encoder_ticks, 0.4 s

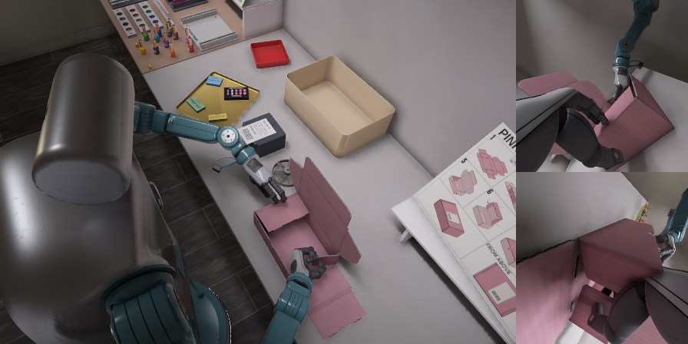R joints 9 38 -34 106 40 -18 -85, 495 -168 38, 89 -3 -45, 0 100 -8, 0, tips 20 33 109, 19 49 109, 6 45 63. L joints 35 38 -52 95 105 -34 -76, 462 49 77, 25 -50 -83, -12 83 -54, 49, tips 15 -11 125, 21 -66 122, 4 -83 125. Torso joints 303. Base. Camera 135 -437 1030, 28 51 -81, 88 -48 1
2154,2485,1662,3249,2507,1839,1077,0,20,33,109,19,49,109,6,45,63,2445,2475,1461,3127,3242,1665,1178,49,15,-11,125,21,-66,122,4,-83,125,303,0,0,2048

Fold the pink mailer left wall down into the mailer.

2158,2487,1635,3229,2518,1882,1060,0,21,58,91,24,30,91,6,45,63,2521,2468,1337,3209,2786,1710,1541,68,15,-12,124,23,-110,121,4,-82,125,302,0,0,2048
